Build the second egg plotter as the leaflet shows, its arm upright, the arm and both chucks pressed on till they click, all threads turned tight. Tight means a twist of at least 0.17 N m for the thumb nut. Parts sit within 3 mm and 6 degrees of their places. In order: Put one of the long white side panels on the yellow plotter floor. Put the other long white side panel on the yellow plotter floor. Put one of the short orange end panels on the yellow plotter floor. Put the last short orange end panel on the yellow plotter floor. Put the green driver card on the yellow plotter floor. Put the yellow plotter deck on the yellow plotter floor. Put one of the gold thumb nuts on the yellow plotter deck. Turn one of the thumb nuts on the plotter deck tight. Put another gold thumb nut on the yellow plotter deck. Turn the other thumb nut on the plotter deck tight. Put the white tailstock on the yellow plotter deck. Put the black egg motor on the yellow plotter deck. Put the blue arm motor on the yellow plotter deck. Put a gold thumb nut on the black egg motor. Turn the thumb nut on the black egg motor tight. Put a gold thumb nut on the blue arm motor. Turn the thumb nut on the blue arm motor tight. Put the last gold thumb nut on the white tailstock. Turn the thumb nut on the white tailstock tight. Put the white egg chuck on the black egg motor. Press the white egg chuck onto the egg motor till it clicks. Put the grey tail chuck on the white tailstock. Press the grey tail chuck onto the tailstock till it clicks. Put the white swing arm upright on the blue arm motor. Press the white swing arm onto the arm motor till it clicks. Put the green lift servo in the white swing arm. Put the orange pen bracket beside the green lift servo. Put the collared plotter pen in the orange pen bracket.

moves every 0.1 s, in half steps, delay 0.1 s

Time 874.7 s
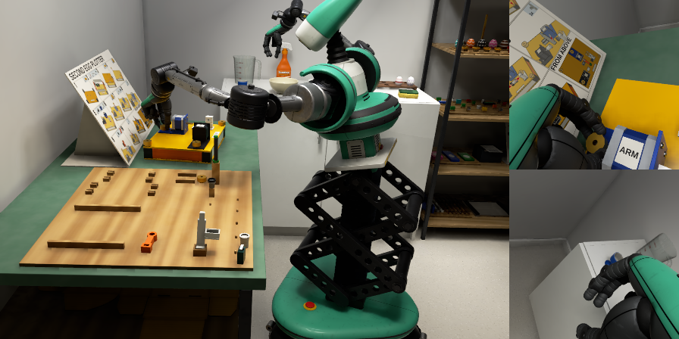C523 R523586775500600500430500572026t515526624i524568625m507567625r490540566l478539559e613581761 L433619622514598511560501420015t516467623i524440625m506436625r490460560l479461554e499580537

L496500502501552502500t500474489m500513494l500499498
L498498501501534502500
L500498500500514500500t496474489m500510495r499499499l500499499
hold
hold
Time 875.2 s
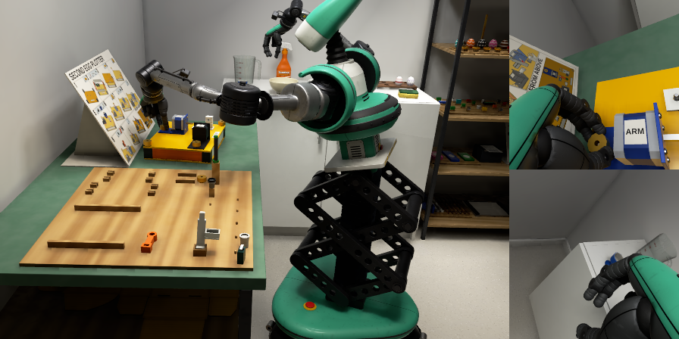C523 R523586775500600500430500572026t515526624i524568625m507567625r490540566l478539559e613581761 L433619622516599506531501405013t521468624i523439625m506439624r490459557l479459552e495580542

Lt494474489m500510496r500499499l500499499
L500498500500510500500
L498498501500524500500t493474489r500499499
L498498501500534500500
L499498503500538500500t491475489
L499498503500532500500
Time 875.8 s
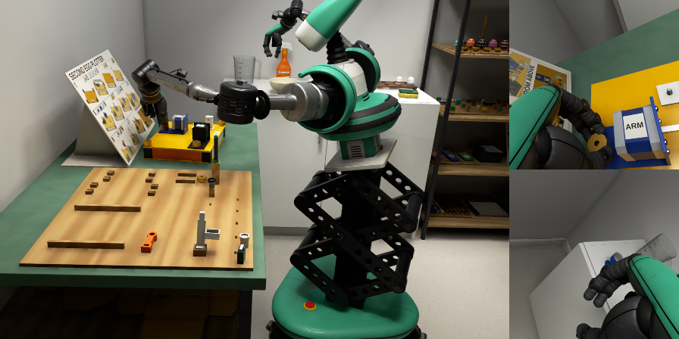C523 R523586775500600500430500572026t515526624i524568625m507567625r490540566l478539559e613581761 L433619622517599504519501402013t521468624i523439625m506439624r490457556l478458551e492580545

L498498501500518500500
Lt489475489
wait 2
Lt494487496i499506498m500505498
Lt501500500i500499500m500501500
Lt500501500m500499500
